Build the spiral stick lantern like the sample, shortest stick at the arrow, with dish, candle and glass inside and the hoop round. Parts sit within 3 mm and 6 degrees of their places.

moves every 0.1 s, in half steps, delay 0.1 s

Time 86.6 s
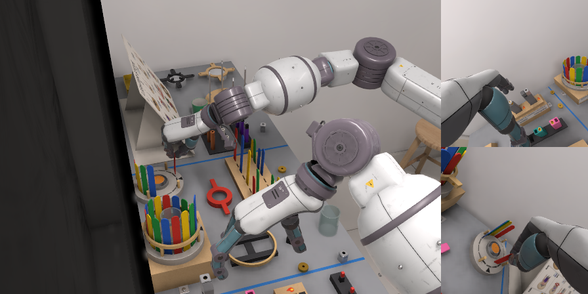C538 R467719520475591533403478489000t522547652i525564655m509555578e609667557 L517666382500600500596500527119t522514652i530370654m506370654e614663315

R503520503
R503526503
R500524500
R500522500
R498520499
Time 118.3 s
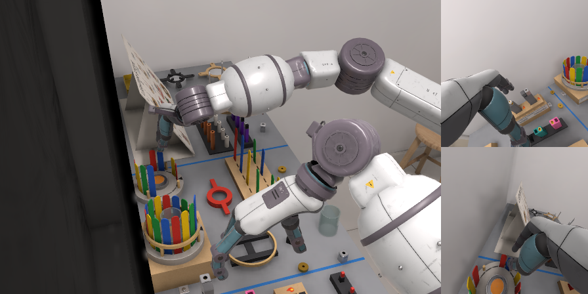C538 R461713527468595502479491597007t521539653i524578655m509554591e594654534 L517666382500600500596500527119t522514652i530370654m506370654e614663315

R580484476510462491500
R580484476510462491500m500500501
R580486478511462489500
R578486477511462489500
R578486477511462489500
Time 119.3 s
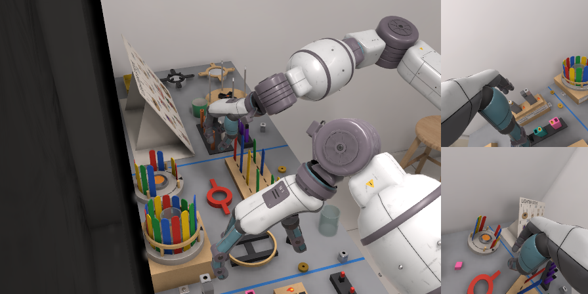C538 R502705515481598505423482561007t521539653i524578655m509554593e626656567 L517666382500600500596500527119t522514652i530370654m506370654e614663315

R580486478511462489500
R580488478511462489500
R579486475511462489500
R578486477511462489500
R578490477511462489500
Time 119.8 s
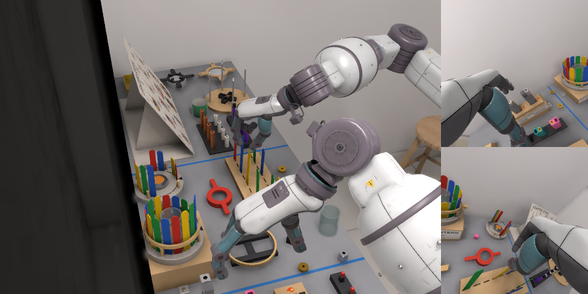C538 R522702509486599510406484530007t521539653i524578655m509554593e637667577 L517666382500600500596500527119t522514652i530370654m506370654e614663315

R573506479511462489500
R565526482510462491500
R546558486509464493500
R530580490509470495500
R515578495508478497500
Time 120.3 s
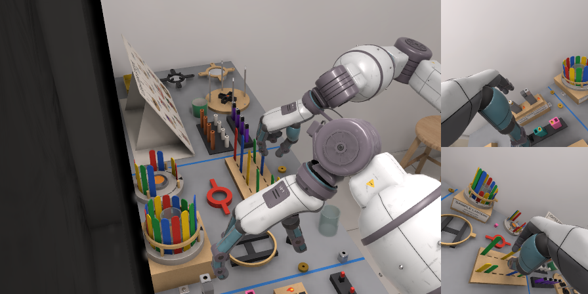C538 R536711505488598515401488498007t521539653i524578655m509554593e645681582 L517666382500600500596500527119t522514652i530370654m506370654e614663315

R505560498504486500500
R500532500
R500512500
hold
hold
R501514498t500502500i500499500
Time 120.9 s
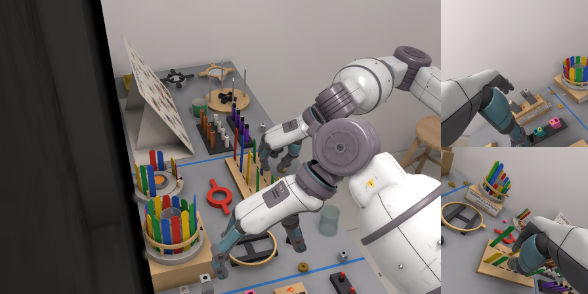C538 R537719505487598516401488492007t521539653i524578655m509554593e647686583 L517666382500600500596500527119t522514652i530370654m506370654e614663315

R501528496t500505500i500496500
R501538498t500505500
R500536500t500505500i500495500
R500528500t500505500i501495500
R501518498t500505500i501495500
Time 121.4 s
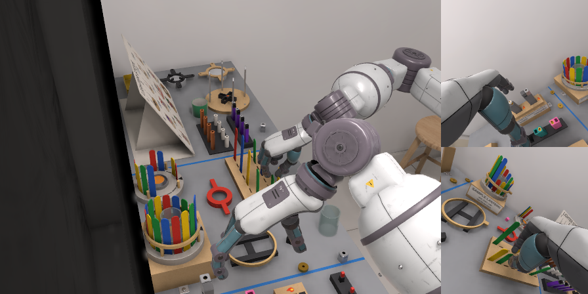C538 R537726504487598516401488492000t522545653i524573655m509554593e648688584 L517666382500600500596500527119t522514652i530370654m506370654e614663315

Rt500505500i501495500
R500500500t500505500i501495500
R500484500t500501500i500497500
R500470500t500504498i500496498m500500499
R500458500t501509496i501492496m500499496
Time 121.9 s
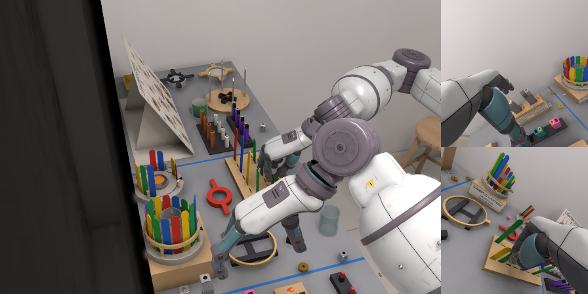C538 R537726504487598516401488492000t522549654i525568656m509554593e647687583 L517666382500600500596500527119t522514652i530370654m506370654e614663315

R502454501t501512495i502490495
R502436501501500498500t501511496i502490496m500500496
R500418500m500500496
R493398502500498500500m500500496
R485392505500494500500m500500496
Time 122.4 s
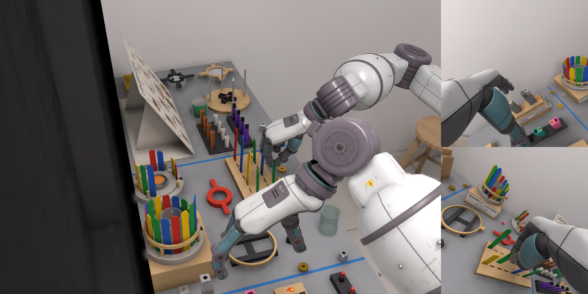C538 R537710504487598516401488492000t522551652i525567654m509554587e646680582 L517666382500600500596500527119t522514652i530370654m506370654e614663315

R461400513500488500500m500500496e482450486
R434422521500480500500
R407452528500472500500m500500496
R394474534499468502500
R387490535497468503500
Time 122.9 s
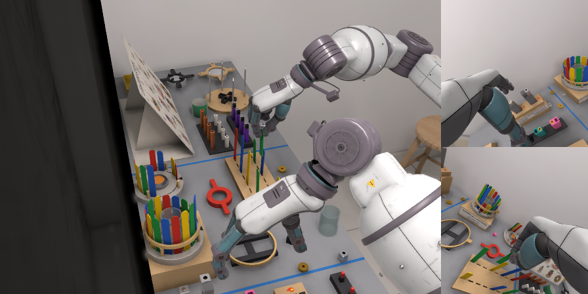C538 R522689509485598514404489476000t522551652i525567654m509554581e640668578 L517666382500600500596500527119t522514652i530370654m506370654e614663315

R387494535497468503500m500502498
R387494535499468504500
R387494535499466504500e441468458
R387496537499466504500
R387498537499466504500
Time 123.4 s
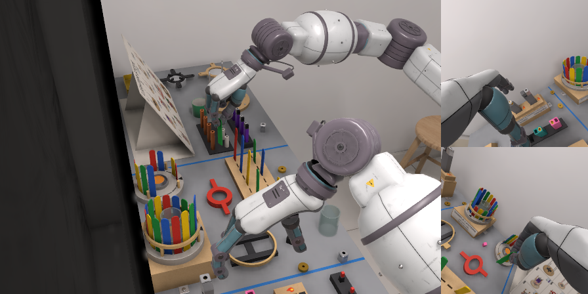C538 R494687517481598507415487450000t522551652i525567654m509556579e626658568 L517666382500600500596500527119t522514652i530370654m506370654e614663315

R389498536499468504500
R394500534499470504500
R404520531500474504500
R413542526500476504500
R434574521501482503500
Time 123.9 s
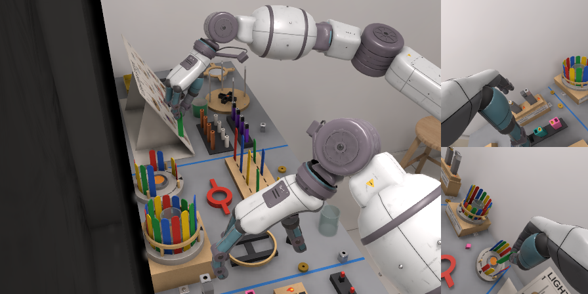C538 R468689526479598501431486429000t522551652i525567654m509556578e602658547 L517666382500600500596500527119t522514652i530370654m506370654e614663315

R460596514499490502500
R484598509502496501500
R496582505
R500562500
R502552501
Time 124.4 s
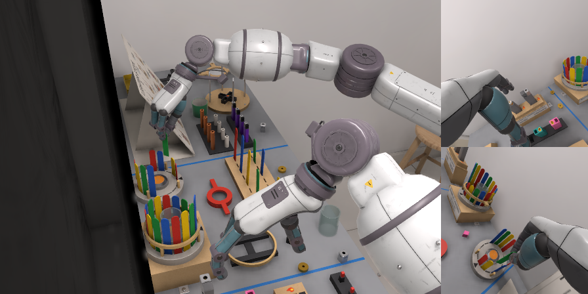C538 R460710528478598500437486424000t522551652i525567654m509556578e597668544 L517666383500600500596500527119t522514652i530370654m506370654e614663315

R500534500
R500516500
R500502500
hold
hold
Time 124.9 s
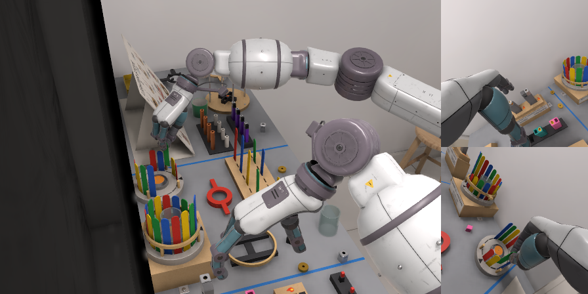C538 R460716528478598500436486424000t522551652i525567654m509556578e597670545 L517666382500600500596500527119t522514652i530370654m506370654e614663315

hold
R501510509
R502520516
R503526514
R500526506
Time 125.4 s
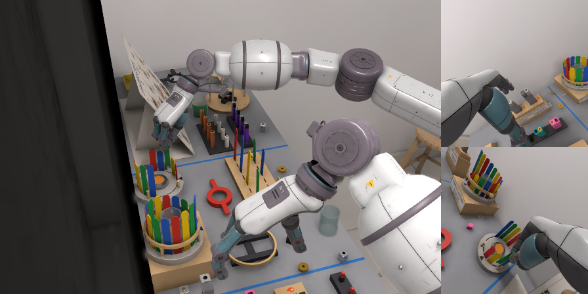C538 R461719530478598500436486424000t522551652i525567654m509556578e598671546 L517666382500600500596500527119t522514652i530370654m506370654e614663315

R500524500
R499520497
R498518495
R496518494
R498512495
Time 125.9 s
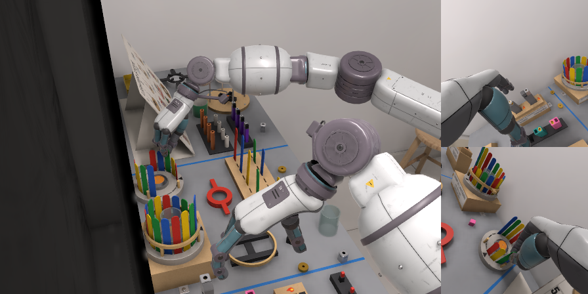C538 R460724530478598500436486424000t522551652i525567654m509556578e597673546 L517666382500600500596500527119t522514652i530370654m506370654e614663315

hold
hold
hold
hold
R500506500t502507498i501492498
R500510500t500502499i500497499
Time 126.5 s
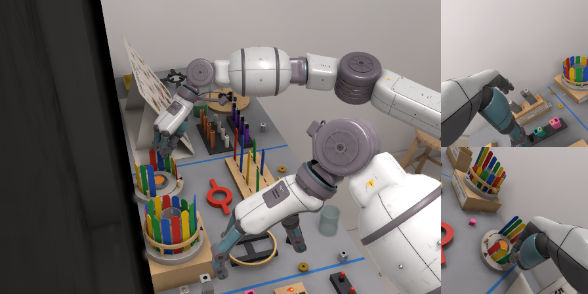C538 R460725529478598500436486424000t522551652i525568654m509556578e597673546 L517666382500600500596500527119t522514652i530370654m506370654e614663315

R500512500t500499500i500500499
R500508500i500501500
Ri500501500
Rt500499500i500501500
R500496500t500497500i500503500
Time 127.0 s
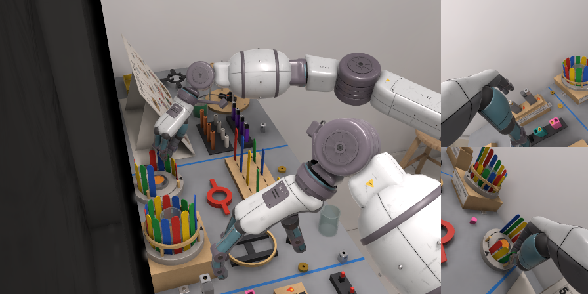C538 R460727530478598500436486424000t521549653i525569654m509556578e597674546 L517666382500600500596500527119t522514652i530370654m506370654e614663315

R500492500t500491500i499508500m500499503
R500476500t500488500i498511500m500500505
R500458500t500486500i498513500m500499510
R503440497t500487500i498512500m500500506
R511432494t500488500i498512500m500501505
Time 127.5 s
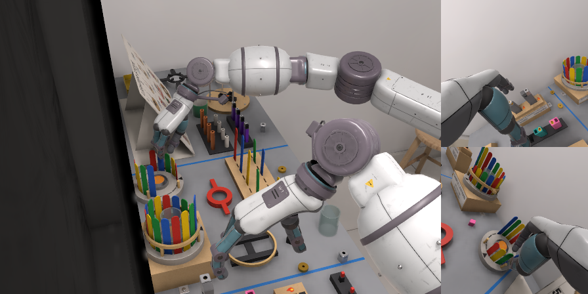C538 R460721529478598500436486424013t521535653i523582654m509555586e597671546 L517666382500600500596500527119t522514652i530370654m506370654e614663315

R534426485t500488500i499511500m500500503
R560430474499498497500t500488500i499511500m500500503
R581448463500498496500t500489500i499510500
R595472456500498494500i500506500m500499503
R601490451501498492500
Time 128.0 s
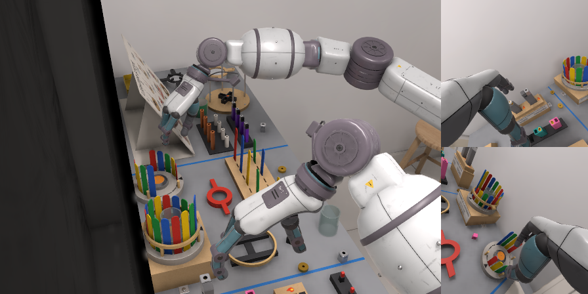C538 R473705523479598500437487424040t521517653i521600654m509555591e611664558 L517666382500600500596500527119t522514652i530370654m506370654e614663315

R601496450499498491500
R600498449498498493500
R601498450498498493500
R601496450498498493500
R601496450499498491500
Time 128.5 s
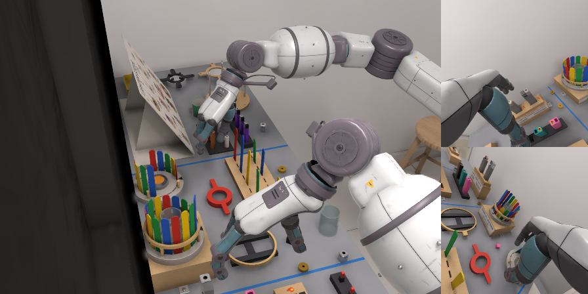C538 R499704510484599500437490423042t521515653i522601654m509554593e627667571 L517666382500600500596500527119t522514652i530370654m506370654e614663315

R601496451499498491500
R601496451501496492500
R601498451501496492500
R601498450499498491500
R601498450499498491500
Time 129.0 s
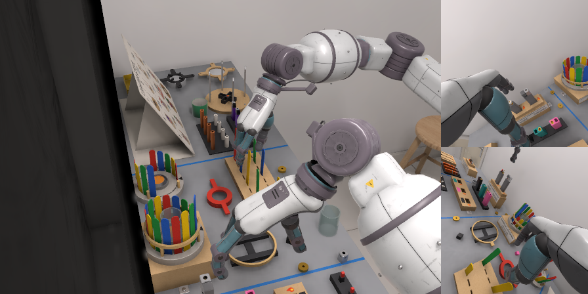C538 R524703497489599500438493422042t521515653i522601654m509554593e638674578 L517666382500600500596500527119t522514652i530370654m506370654e614663315

R601496451499498491500
R601496451501498492500
R601498451501498492500
R601498450499498491500
R599502451499498491500
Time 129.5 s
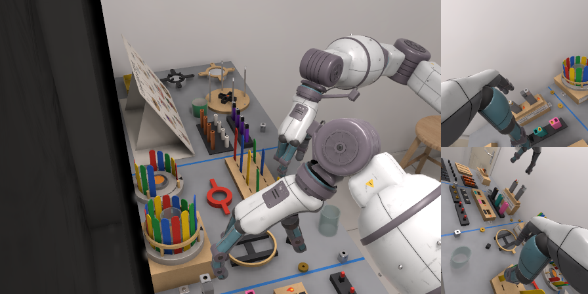C538 R550702484494600500439497421042t521515653i522601654m509554593e645681582 L517666382500600500596500527119t522514652i530370654m506370654e614663315

R594518453
R586538456500498494500
R564564467
R540580481498498495500
R516578491
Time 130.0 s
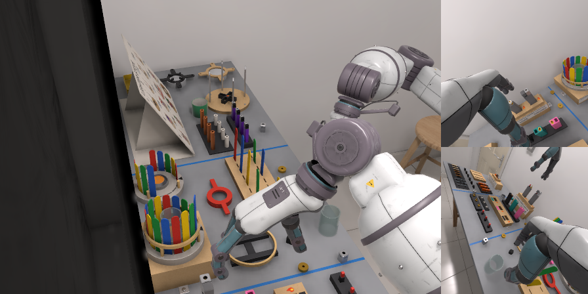C538 R571711473498600500439499420042t521515653i522601654m509554593e650689584 L517666382500600500596500527119t522514652i530370654m506370654e614663315

R503558497499500497500
R500532500
hold
hold
hold
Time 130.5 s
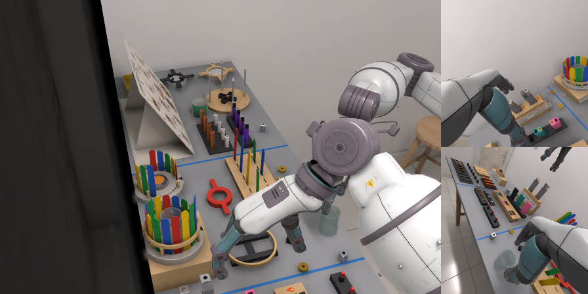C538 R572721473500600500440500420042t521515653i522601654m509554593e651692585 L517666382500600500596500527119t522514652i530370654m506370654e614663315

R494514498
R491528496
R493536497
R496534499
R500534500
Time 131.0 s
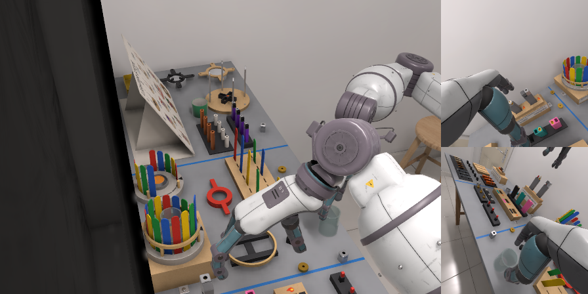C538 R571727472500600500440500420042t521515653i522601654m509554593e651693585 L517666382500600500596500527119t522514652i530370654m506370654e614663315

R502534501
R500528500
R500522500
R500512500
hold
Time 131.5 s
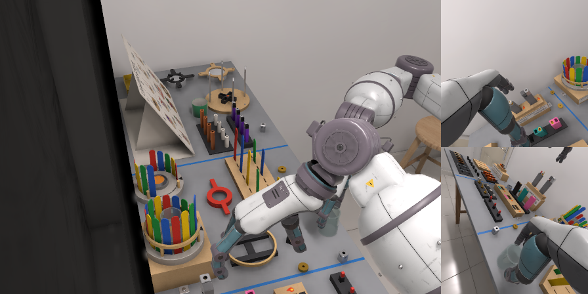C538 R571734472500600500440500420042t521515653i522601654m509554593e652694585 L517666382500600500596500527119t522514652i530370654m506370654e614663315

hold
Rt500503500i500498500
Rt500506500i500495500
Ri500495500
Rt500505500i500495500
Ri500495500
Rt500503500
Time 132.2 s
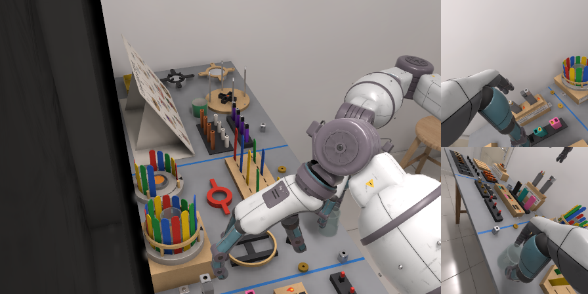C538 R571734472500600500440500420033t521521653i522595654m509554593e652695585 L517666382500600500596500527119t522514652i530370654m506370654e614663315

Rt500503500i500496500
Ri500496500
Rt501500500i500499500
Rt501504500i501496500m500500498
Rt501508499i501492499m500499496
hold
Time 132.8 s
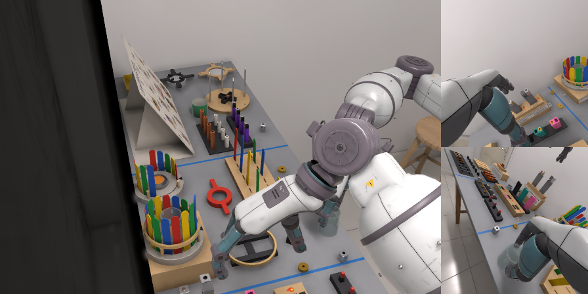C538 R571734472500600500440500420029t522523653i522591655m509554591e652695585 L517666382500600500596500527119t522514652i530370654m506370654e614663315

R500498500t500510499i501490499m500500496
R500484500m500500496
R500468500m500500496
R500444500m500500496
R500424500
